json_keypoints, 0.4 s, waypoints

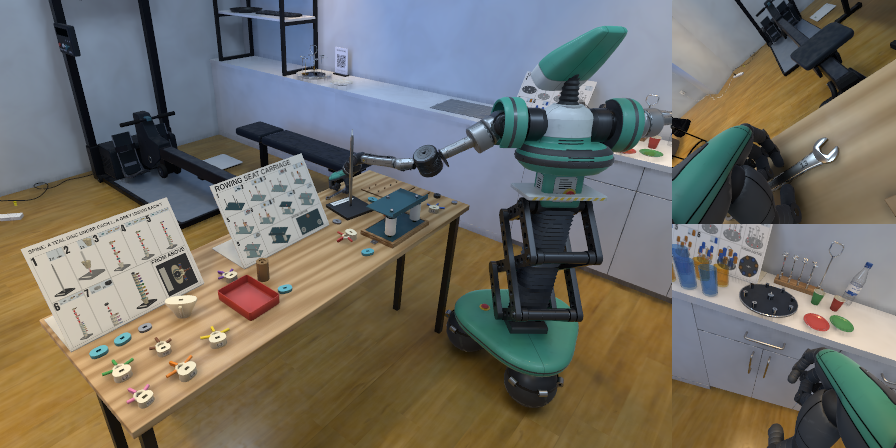R 546 -363 169, 27 22 -94, 64 -77 1, 34, tips 16 13 110, 15 80 110, 6 44 74, -10 40 66, -21 39 60. L 319 806 -2, -1 0 -100, -60 -80 1, 12, tips 18 -28 107, 18 -66 108, 6 -43 74, -10 -40 66, -21 -39 59. Base. Camera -1630 825 940, 87 0 -49, 0 -100 1
{"right": {"points": [514.1, -388.6, 281.9, 529.2, -341.9, 169.1, 563.7, -383.4, 169.4], "thumb": [15.5, 12.9, 109.7], "index": [15.2, 80.0, 110.3], "middle": [6.1, 43.8, 74.4], "ring": [-10.0, 40.0, 65.9], "little": [-21.0, 39.3, 59.6]}, "left": {"points": [319.4, 806.0, 117.7, 309.2, 792.9, -2.2, 328.2, 818.2, -2.4], "thumb": [17.6, -28.0, 106.5], "index": [17.7, -65.9, 107.7], "middle": [5.8, -43.4, 73.9], "ring": [-9.6, -40.5, 66.1], "little": [-21.1, -39.4, 59.1]}, "base": [0.0, 0.0, 0.000]}

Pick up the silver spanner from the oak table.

{"right": {"points": [514.2, -388.7, 281.8, 529.3, -341.9, 169.1, 563.7, -383.5, 169.4], "thumb": [15.6, 13.0, 109.7], "index": [15.2, 79.9, 110.2], "middle": [6.3, 43.7, 74.8], "ring": [-10.0, 40.1, 65.2], "little": [-21.5, 39.3, 58.9]}, "left": {"points": [319.7, 805.6, 114.3, 309.2, 792.7, -5.6, 328.6, 817.8, -5.8], "thumb": [18.0, -28.7, 107.1], "index": [17.6, -65.9, 107.7], "middle": [5.7, -44.3, 73.2], "ring": [-9.7, -40.5, 65.3], "little": [-20.9, -39.3, 59.1]}}
